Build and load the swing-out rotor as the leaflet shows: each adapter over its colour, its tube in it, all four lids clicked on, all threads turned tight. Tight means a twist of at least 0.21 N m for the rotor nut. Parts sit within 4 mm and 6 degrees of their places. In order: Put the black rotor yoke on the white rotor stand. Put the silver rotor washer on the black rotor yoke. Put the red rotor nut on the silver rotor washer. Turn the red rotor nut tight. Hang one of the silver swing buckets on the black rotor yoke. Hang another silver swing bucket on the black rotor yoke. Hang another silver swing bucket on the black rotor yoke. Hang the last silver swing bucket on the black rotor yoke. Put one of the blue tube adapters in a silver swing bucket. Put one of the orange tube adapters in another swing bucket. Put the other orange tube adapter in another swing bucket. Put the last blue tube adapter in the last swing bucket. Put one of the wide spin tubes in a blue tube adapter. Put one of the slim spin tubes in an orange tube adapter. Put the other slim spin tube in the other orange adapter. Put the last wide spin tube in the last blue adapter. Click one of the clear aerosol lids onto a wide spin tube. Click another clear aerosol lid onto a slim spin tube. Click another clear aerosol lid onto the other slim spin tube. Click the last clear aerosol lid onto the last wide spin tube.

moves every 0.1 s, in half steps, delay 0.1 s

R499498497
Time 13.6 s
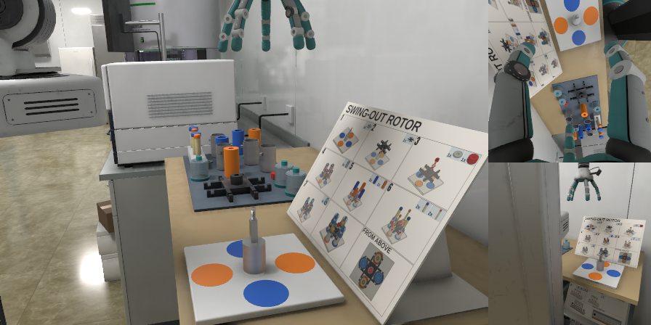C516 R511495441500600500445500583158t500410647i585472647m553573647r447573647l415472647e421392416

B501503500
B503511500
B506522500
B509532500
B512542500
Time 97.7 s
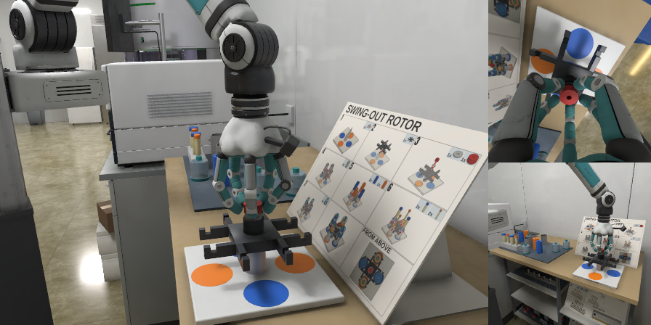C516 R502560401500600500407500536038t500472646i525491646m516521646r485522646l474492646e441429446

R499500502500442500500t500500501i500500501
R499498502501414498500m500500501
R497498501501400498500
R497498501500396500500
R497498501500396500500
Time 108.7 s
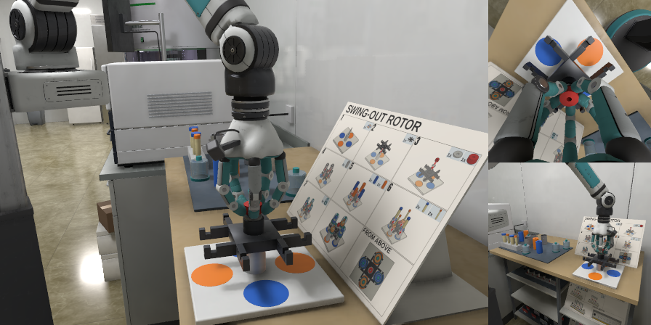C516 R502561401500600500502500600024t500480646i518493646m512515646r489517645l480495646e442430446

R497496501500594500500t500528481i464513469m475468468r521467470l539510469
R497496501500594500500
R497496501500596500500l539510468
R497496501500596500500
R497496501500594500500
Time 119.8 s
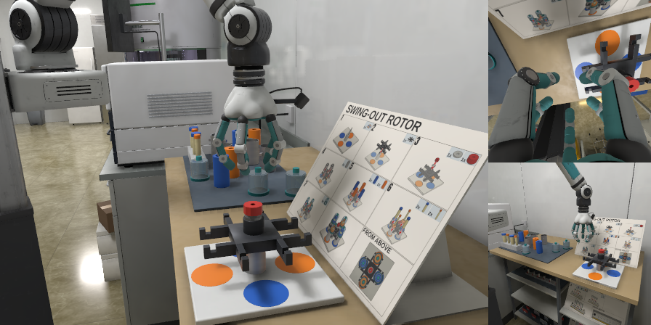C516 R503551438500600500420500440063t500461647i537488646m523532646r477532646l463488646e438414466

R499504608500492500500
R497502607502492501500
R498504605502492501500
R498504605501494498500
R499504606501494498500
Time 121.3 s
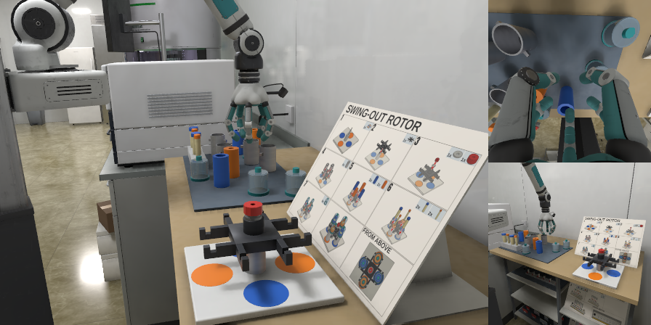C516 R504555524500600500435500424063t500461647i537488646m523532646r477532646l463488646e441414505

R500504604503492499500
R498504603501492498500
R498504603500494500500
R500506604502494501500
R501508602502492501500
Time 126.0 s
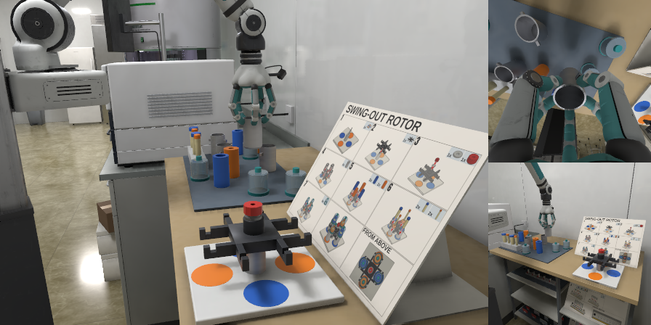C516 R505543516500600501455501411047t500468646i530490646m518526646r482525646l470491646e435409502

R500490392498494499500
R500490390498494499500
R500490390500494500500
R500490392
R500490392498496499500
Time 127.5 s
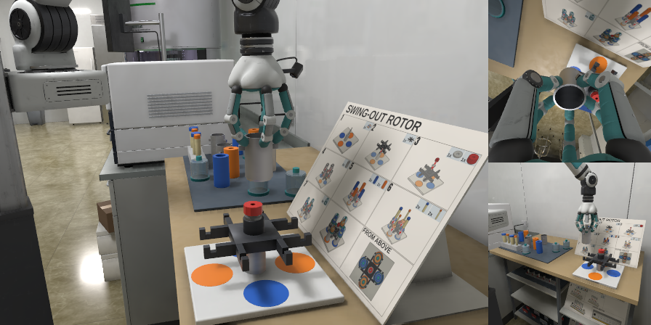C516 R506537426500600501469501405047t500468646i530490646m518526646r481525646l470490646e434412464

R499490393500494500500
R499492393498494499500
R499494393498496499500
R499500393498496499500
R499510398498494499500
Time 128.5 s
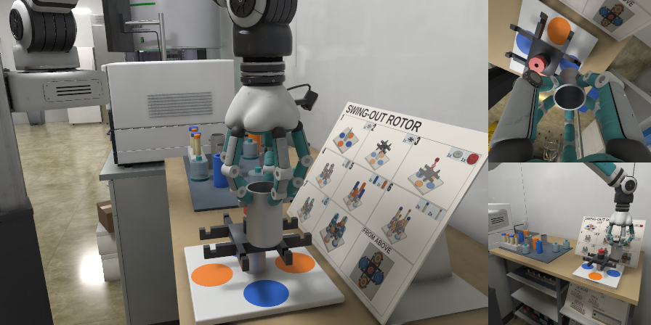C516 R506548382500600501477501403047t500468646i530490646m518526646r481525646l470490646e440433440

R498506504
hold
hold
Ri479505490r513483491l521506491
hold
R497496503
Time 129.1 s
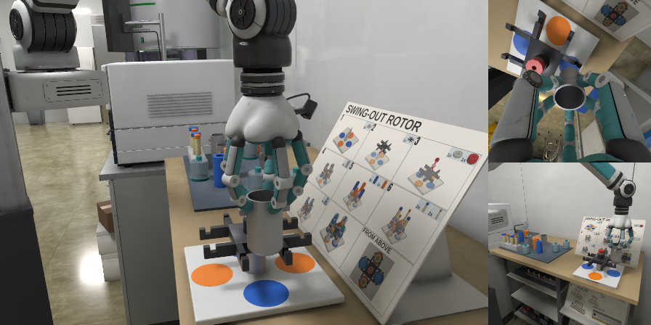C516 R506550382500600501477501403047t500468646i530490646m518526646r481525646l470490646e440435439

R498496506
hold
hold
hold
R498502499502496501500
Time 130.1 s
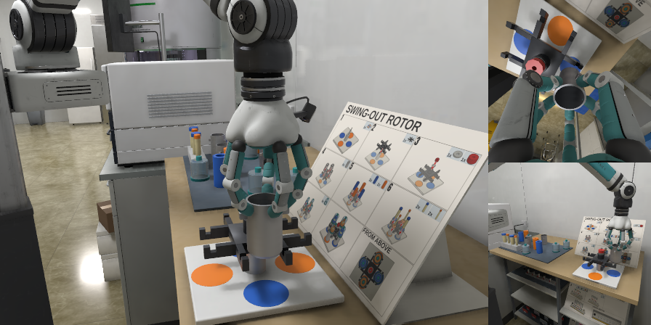C516 R506552382499600502479501402047t500468646i530490646m518526646r482526646l470491646e441436439

R499518502
R499528502
R497540501
R497548501t499513494i484505493m490486493r510487493l516504493
R497546501t500505498i494502498m496495498r503495498l506501498
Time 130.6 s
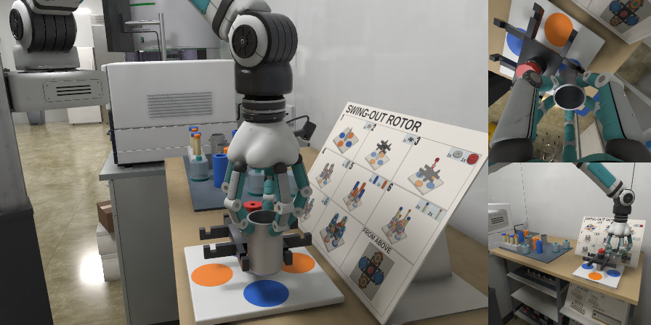C516 R506560382499600502479501402048t500468646i530490646m518526646r482526646l470491646e442440438

R497538501t500499500i501500500m500501500r500501500l499500500
R497526501
R499518502t500499500m501500500r500501500
R499508502i500499500m501500500l499500500
Rt500497500i502499500m502502500r498502500l498499500
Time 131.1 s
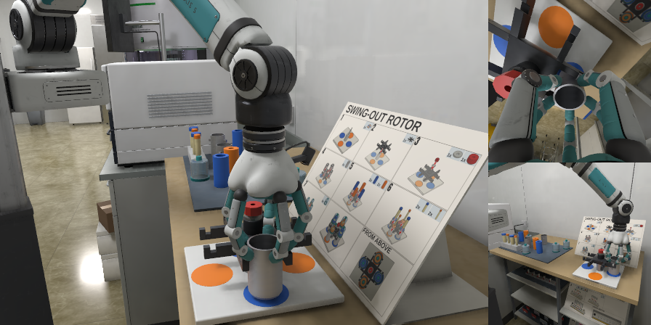C516 R506569382499600502479501402052t500466646i532490646m519528646r480527646l468490646e445446436

Rt500495500i505498500m503504500r497504500l495498500
Ri506498500m503504500r496505500
Ri507498500
Rr497503500
R497496501m501500500r498502500
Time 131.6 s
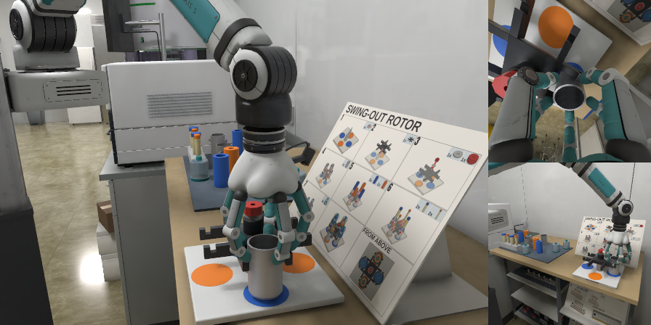C516 R506569382500600502479501402062t500461646i538488646m522532646r477532646l463488646e445446436

R497482501r500501500
R499462502i500500501r501499500
R497442512i498500500
R495428528i498501500
R490436554
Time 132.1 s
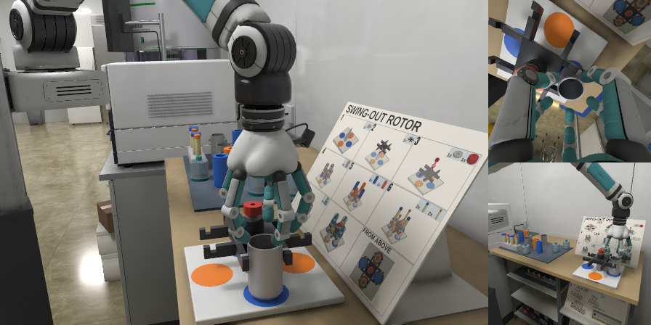C516 R506560384500600501479501402063t500461646i539487646m523532646r477532646l462488646e443440437

R487458583
R486480602i499500500
R484492606
R482500605
R482502605
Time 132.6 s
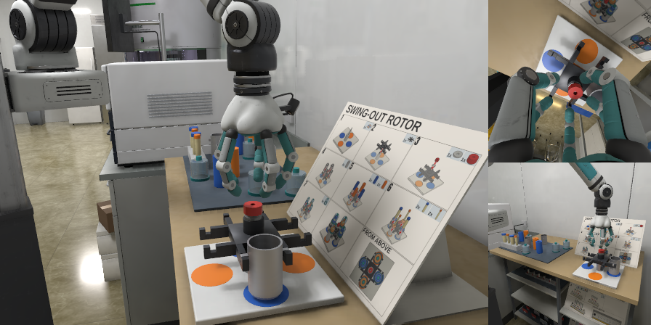C516 R503552408500600501479501402063t500461646i538488646m523532646r477532646l462488646e439424450

R484502606
R484502606500500500500
R482502605
R482502605
R482502607
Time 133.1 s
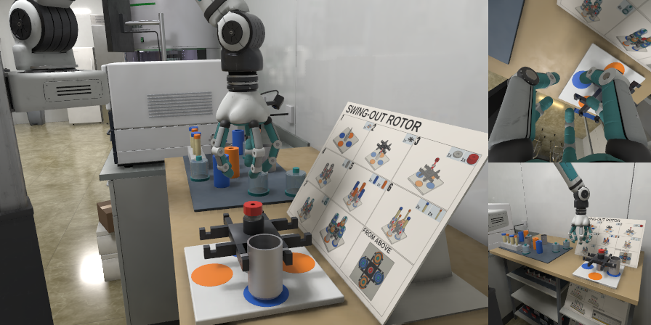C516 R499553437500600500479500402063t500461646i538488646m523532646r477532646l462488646e438415464

R483502608
R484502606
R483502603
R483502603
R482504605
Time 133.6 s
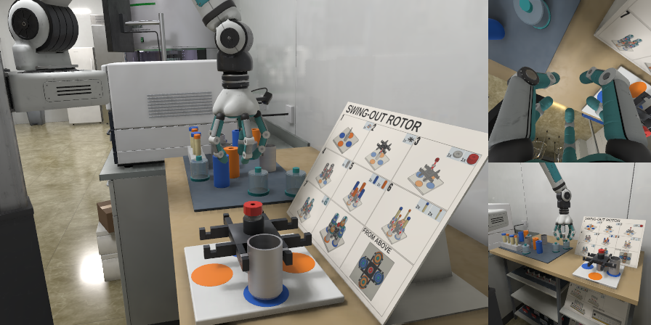C516 R495554466500600500479500402063t500461646i538488646m523532646r477532646l462488646e436410477

R482502605
R483502603
R483504603
R483504603
R483502603500498500500
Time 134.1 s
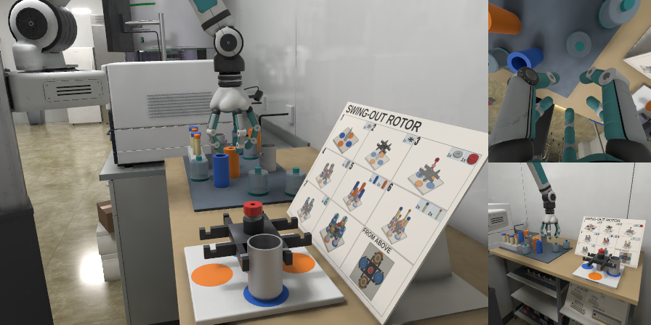C516 R490556499500600500479500402063t500461646i538488646m523532646r477532646l462488646e435408494

R483502603
R483502603
R483502603
R483504603
R485504604
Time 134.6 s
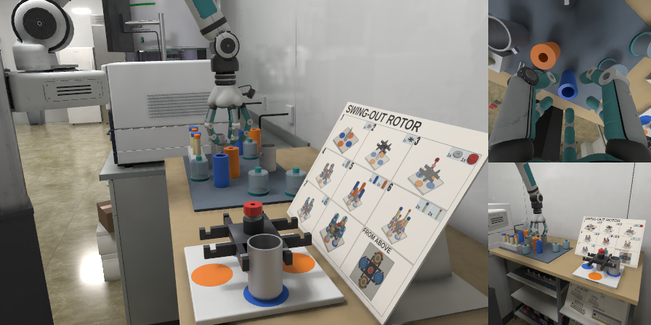C516 R487557525500600499480499402063t500461646i538488646m523532646r477532646l462488646e434409505

R485504604
R484506602
R484510595
R486514585
R490518565
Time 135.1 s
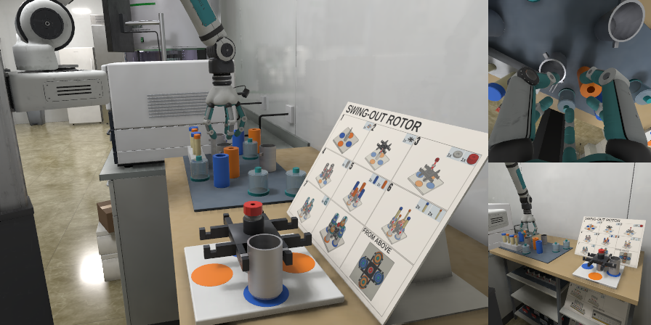C516 R482560555500600499480499402063t500461646i538488646m523532646r477532646l462488646e433414523

R493522543
R496518520
R498508506
hold
hold
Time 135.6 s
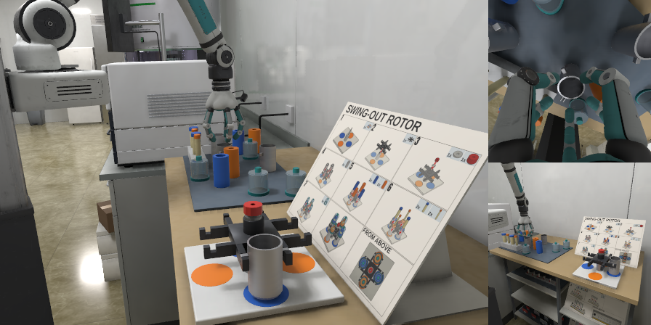C516 R481564562500600500480500402063t500461646i538488646m523532646r477532646l462488646e434418527

hold
hold
R502498494
R501498492
R500498494
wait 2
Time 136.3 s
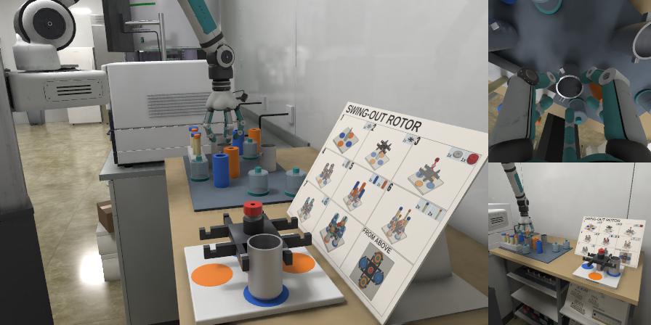C516 R482564561500600500480500402063t500461646i538488646m523532646r477532646l462488646e434417527

R499516497500502500500
R498532499t500501500i499500500m499499500l501500500
R500534500t500504500i496501500m497496500r502497500l504501500
R499526497
R499514497501502498500t500504500i496501500m497496500l504501500
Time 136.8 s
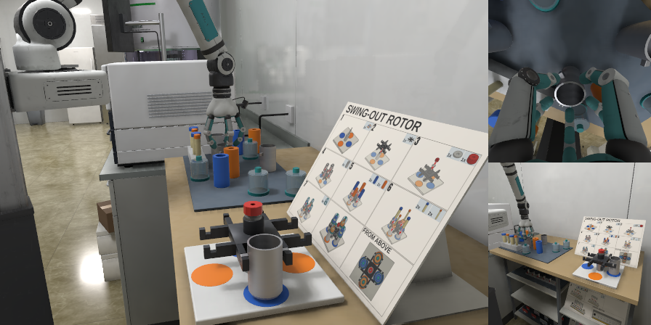C516 R482570562499600500479500402059t500463646i536488646m522530646r478531646l464489646e437421529

Rt500504500i496502500m497496500r502497500l504501500
Rt500504500i496502500m497496500r502497500l504501500
Rt500504500i496502500m500501500l504501500
Rt500499500i501500500r502497501l502500500
Rt500501500i499500500m499498499r500500501
Rt500507498i490503497m493489496r505493497l509503497
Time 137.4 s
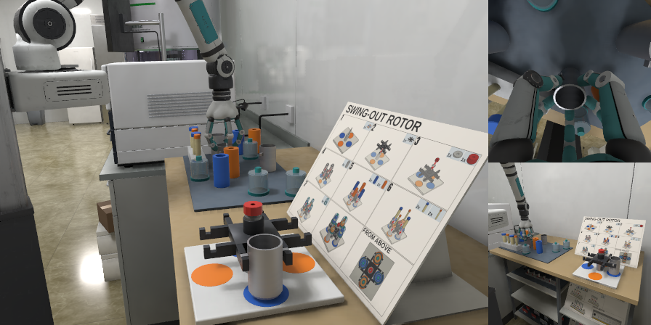C516 R482571561500600500478500402052t500467647i533490647m520529647r480527647l469490647e438422529

Rt500514495i481506492m488483492r510486492l517506492
Rt500517493i477507489m485479489r514481489l523507489
Rr513483490
hold
Rt500516493i478508490
Rl521507490
R499494497
R499474497
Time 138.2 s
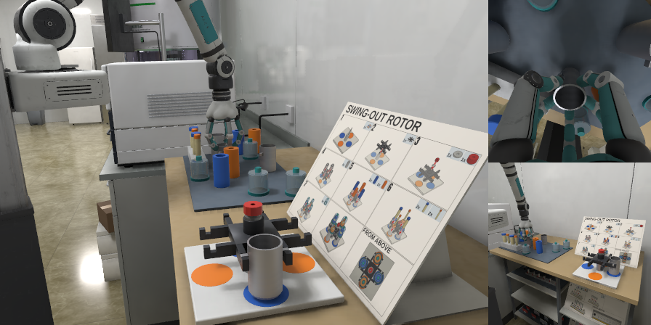C516 R482571561500600500478500402048t500469646i531490646m518527646r481525646l470490646e438422529

R499450497
R499424497
R500406494
R500404474500498500500
R502416449500494500500
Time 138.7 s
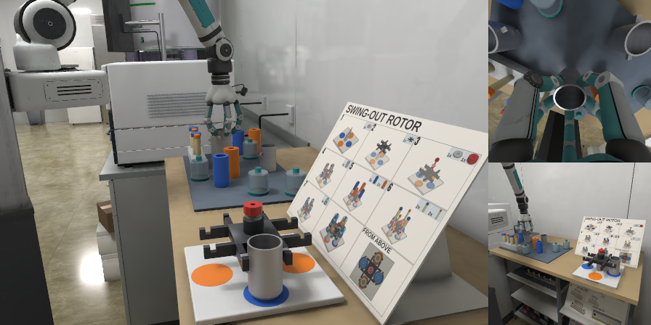C516 R482556561500600500478500402048t500469646i530490646m518527646r481525646l470490646e430413524

R501444418499492502500
R501470399499490502500
R502488390500490500500
R503494389498490499500
R501498388498488499500
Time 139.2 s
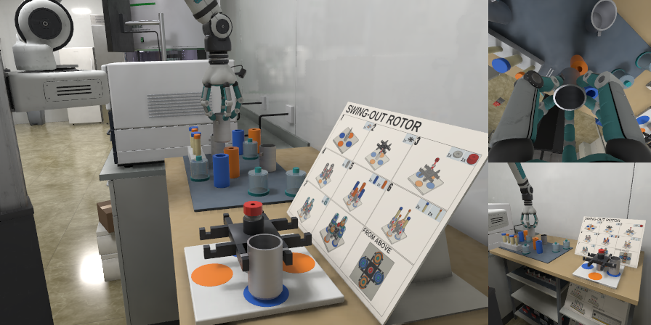C516 R482543536500600501487501401048t500469646i530490646m518527646r481525646l470490646e422402507

R501500388498488499500
R501500388498490499500
R501500388499490502500
R501500388499488502500
R501500388498488499500m487479489r512484492
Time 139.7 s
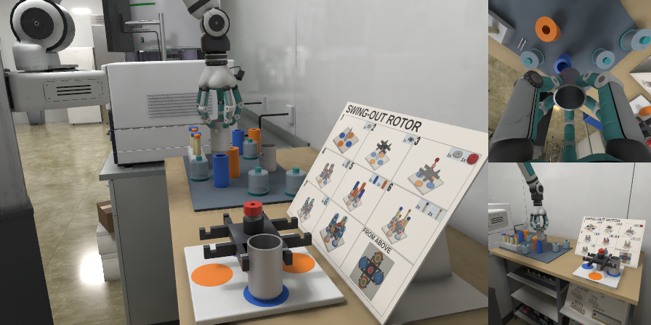C516 R482543509500600501496501400048t500469646i530490646m518527646r481525646l470490646e421400497

R500500390498490499500
R500500390498490499500
R501500388498488499500
R501500388498488499500
R503500389498490499500
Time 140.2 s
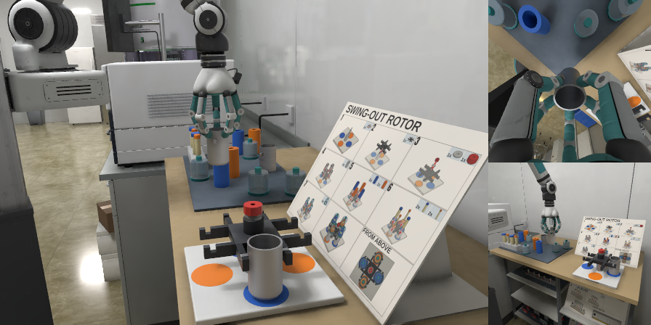C516 R483544478500600501507501400048t500469646i530490646m518527646r481526646l470491646e421400485

R502500390497490501500
R500500390497490501500
R503500389498490499500
R503500389498488499500
R500502390498488499500
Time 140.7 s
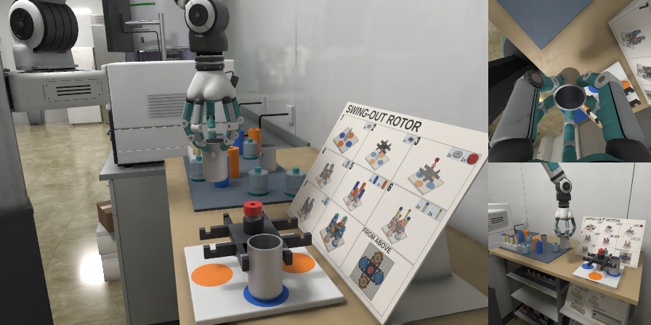C516 R483544448500600501517501401048t500469646i530490646m518527646r481526646l470491646e423403473

R502500390498490499500
R502500390498490499500
R502502390497490501500
R501504392497490501500
R500508400498490499500
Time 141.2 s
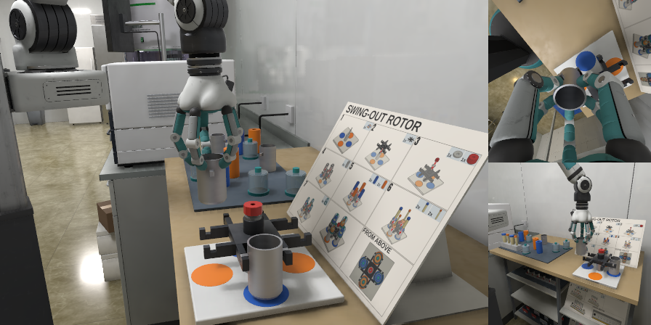C516 R483545417500600501527501404048t500469646i530490646m518527646r481526646l470491646e426409459

R499514415500492500500
R499518439498494499500
R500520463498496499500t500516492i479509489
R500512485
hold
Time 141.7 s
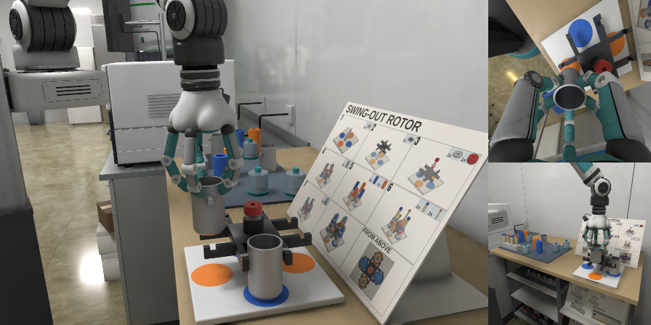C516 R484550397500600501534501406048t500469646i530490646m518527646r481526646l470491646e429417447

R497498501
hold
R499498502
hold
R498498504
R498498506
hold
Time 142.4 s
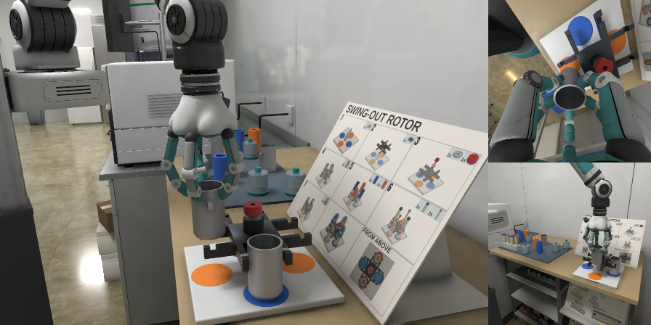C516 R484550396500600500534500406048t500469646i530491646m518527646r481526646l470491646e429418447

R498496504
hold
hold
R499502502
R500506500498500499500
R500508500
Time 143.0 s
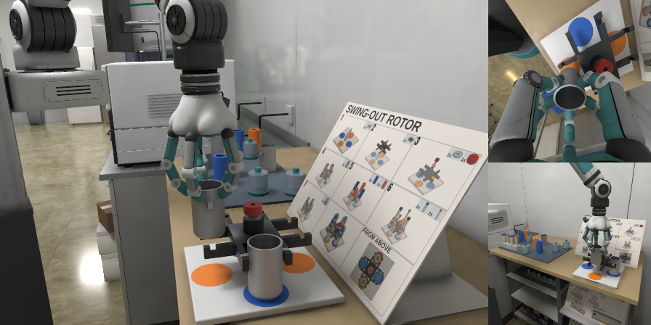C516 R484551397500600500534500406048t500469646i530491646m518527646r481526646l470491646e429418447

R499510502
R499518502
R499528502
R499540502
R499548502t500512495i484506493m490483492r509488494l516505493
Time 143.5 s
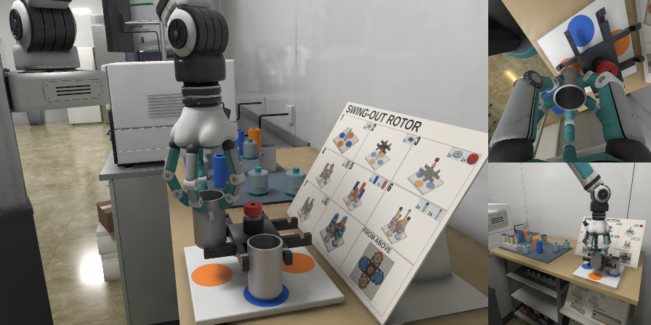C516 R484556397500600500534500406048t500469646i530491646m518527646r481526646l470491646e431420445

R497546501t500504499i494502498m496494498r503496499l506502498
R497538501t500499500i501500500m500501500r500501500l499500500
R497528503
R498518504m500500499r500500499
R499508502t500499500i500500499m500500499r500500499l500500499
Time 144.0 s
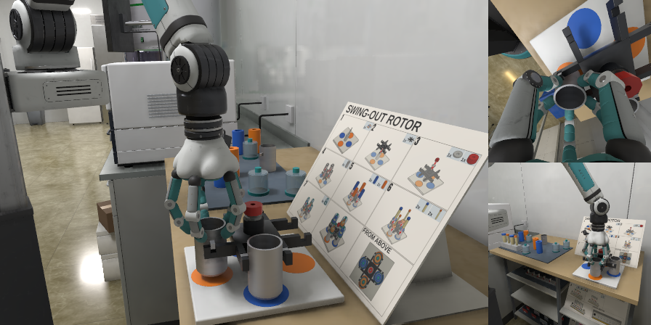C516 R484568397500600500534500406052t500467646i532490647m519529647r480527647l468490646e435427442

Rt500497500i502499500m502502500r498502500l498499500
Rt500494500i506498500m504504500r497505500l494498500
Rt500493500l494497500
Rt500493500m503503500l496498500
Ri501499500m503502500r498503500
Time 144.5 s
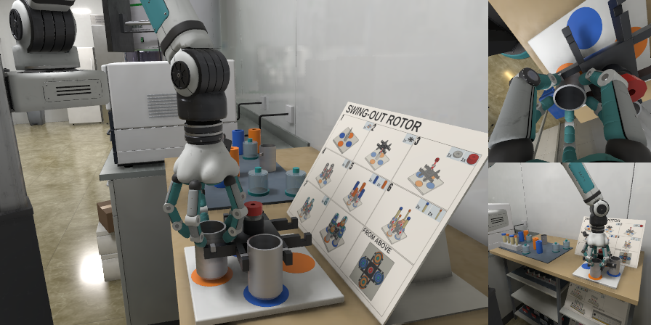C516 R484569397501600500534499406060t500462646i536489646m522531646r478531646l464489646e436428441

R499496502t500500501
R499484502i501499501r499501501
R497464501t500502500m500499500
R501446513m499499500r501499500
R505434535
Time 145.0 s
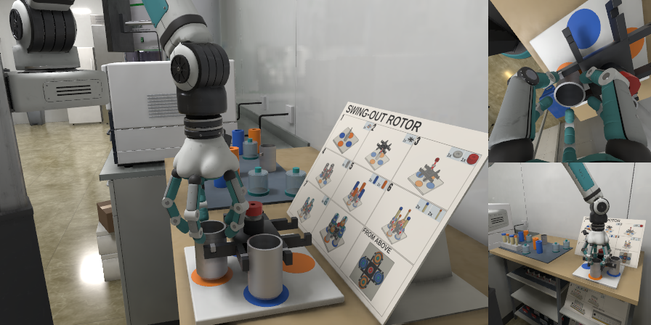C516 R484565397501600499534499406066t500460647i538488647m524533646r476533647l463488646e435425442

R511442561
R516462587
R521482602
R521494606
R519500605
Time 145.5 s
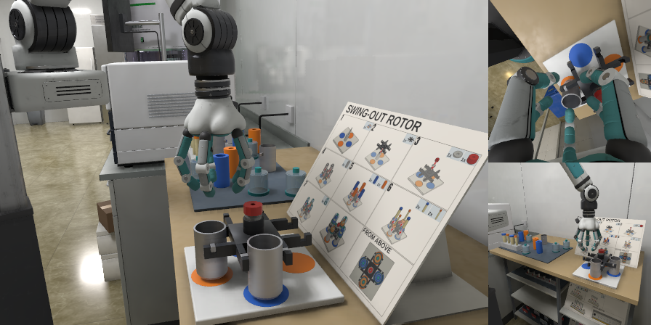C516 R488553415501600499534499406064t500460646i538487647m524532646r477532646l463488646e432415455

R519502605500498500500
R519502605
R520502604
R520502604
R519504605
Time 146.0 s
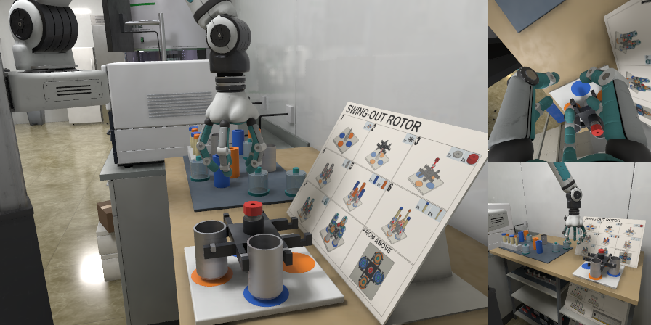C516 R494554444500600498534498406064t500460646i538487647m523532646r477532646l463488646e435411469

R521502606
R520502604
R520502604
R520502604
R520502604502498501500
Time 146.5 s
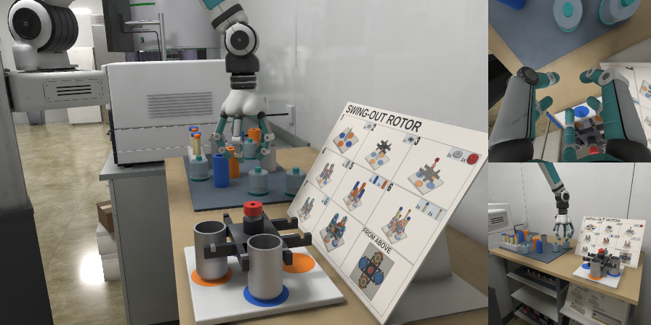C516 R500555473500600498534498406064t500460646i538487647m523532646r477532646l463488646e439411482

R520504604
R520502604
R518502603503500499500
R518502603
R521502602
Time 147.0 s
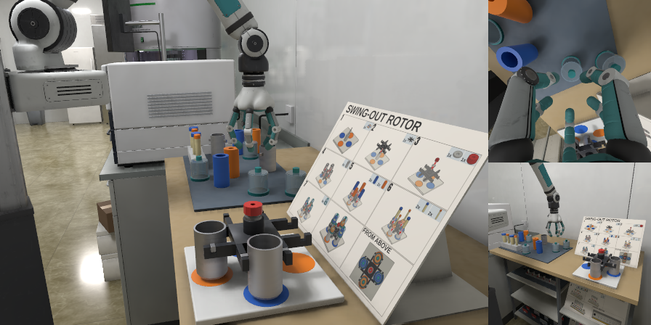C516 R506557502500600499535499406064t500460646i538487647m523532646r477532646l463488646e443414496

R521502602
R520502604
R520504604
R521506602
R518510596502498501500
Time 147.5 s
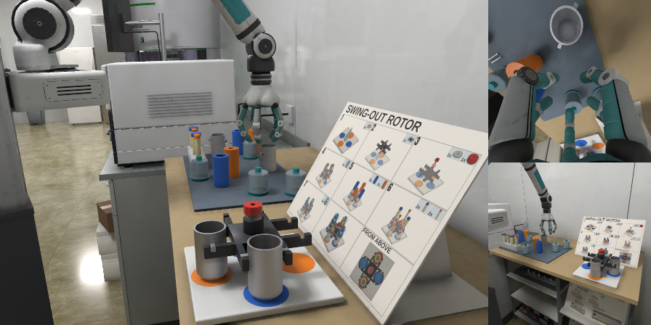C516 R513558531500600499535499406064t500460646i538487647m523532646r477532646l463488646e446421510

R516514587
R513518568
R508522544
R503518523
R501508507
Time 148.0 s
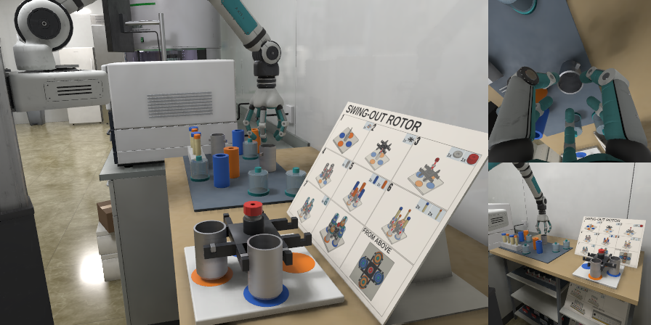C516 R517563552499600499536499407064t500460646i538487647m523532646r477532646l463488646e450430521

hold
R499498497501500498500
hold
hold
hold
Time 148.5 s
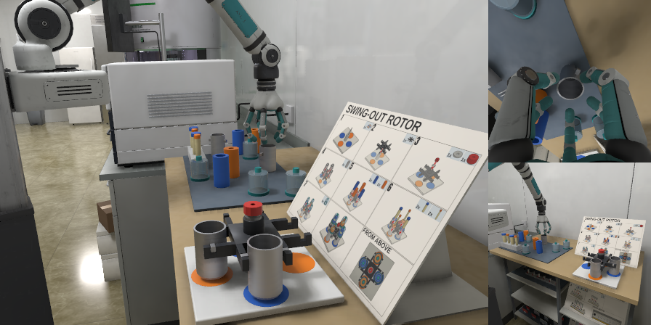C516 R517564553500600500536500407064t500460646i538487647m523532646r477532646l463488646e450431522

hold
R499496493
hold
hold
hold
R498516499
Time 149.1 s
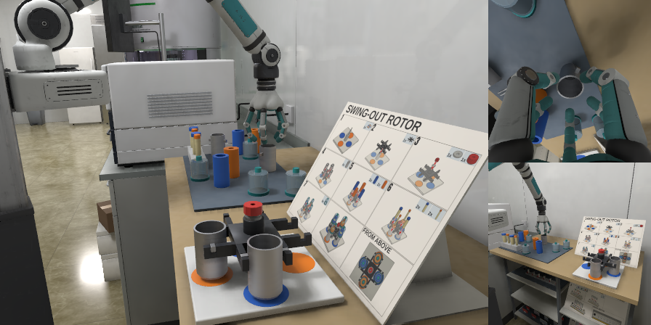C516 R517564553500600500536500407064t500460646i538487647m523532646r477532646l463488646e450431521

R498534499t500501500i497501499m499499500r501499500l501500500
R501536498t500504500i494502499m497497500r502496500l504501500
R501526498
R499512497t500504500i496502500m498497500r502496500l504502500
Rt500504500i496501500m498496500r503496500l504502500
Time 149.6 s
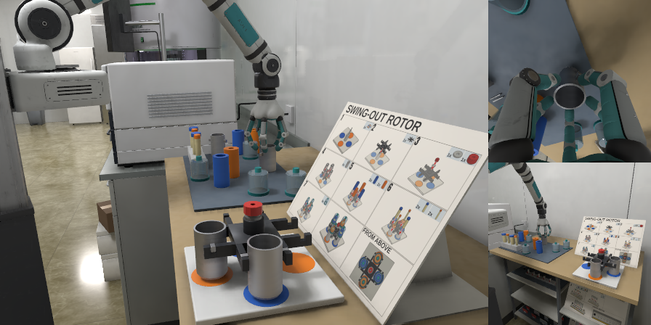C516 R517571553500600500536500407057t500464646i533489646m521530646r478529646l466489646e453435522

Rt500504500i496501500m498496500l504502500
Rt500504500i501500500m498497500r503497500l504501500
Rt500501500i499501500m499499500r501499500l501500500
Rt500506497i490503496m494492496r506492496l509503496
R498496499t500512495i481506492m489485492r511485492l517505493
R498476499t500516493i477507489m486481489r514481489l521507490
R500452496m487482490
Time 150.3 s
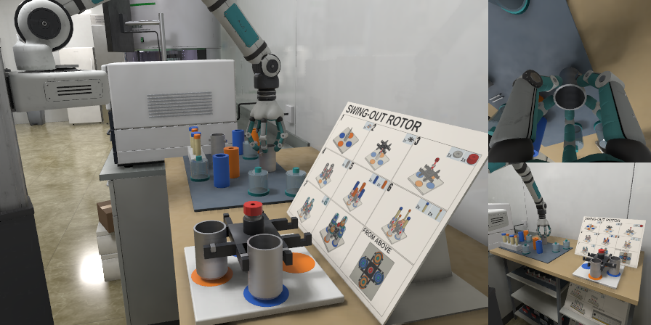C516 R517571553500600500536500407049t500468646i531490646m519526646r481526646l469490646e453435522

R500430480502498501500r513482490
R500422463502494501500
R502434434500488500500
R502458406500484500500
R501476392500482500500
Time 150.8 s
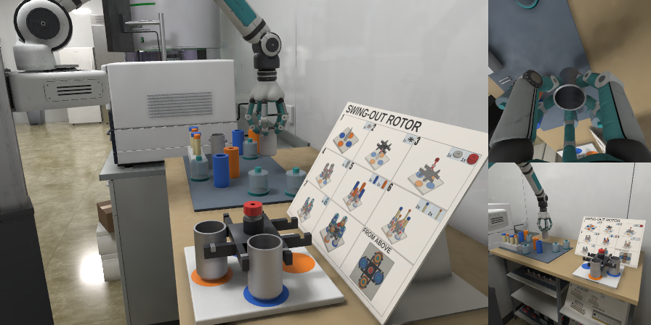C516 R517555545500600500541500409048t500468646i530490646m519526646r481526646l470490646e447424516

R502484390499480502500
R502490390499480502500
R502492390498480499500
R502492390498480499500
R500490392500482500500
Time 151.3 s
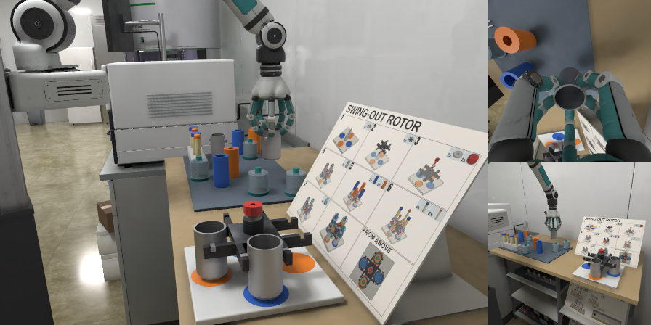C516 R518551515500600501557500418048t500468646i530490646m519526646r481526646l470490646e446418501

R500492392500482500500
R502492390498480499500
R502492390498480499500
R501490392498480499500
R501490392498480499500
